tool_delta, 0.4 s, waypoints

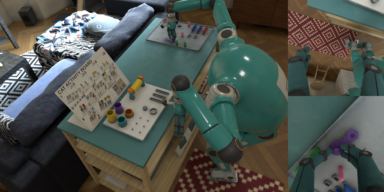R 57 1086 1601, 0 100 0, -33 0 95, 21, tips 0 -20 146, 12 19 147, -12 19 146. L 41 916 693, 0 100 0, 30 0 95, 126, tips 0 75 145, 12 -74 147, -12 -74 147. Base. Camera 1923, -11 72 69, 99 14 0

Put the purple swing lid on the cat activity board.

R500500502500499498490t500505500i500495500m500494501 L501500500 B500500500
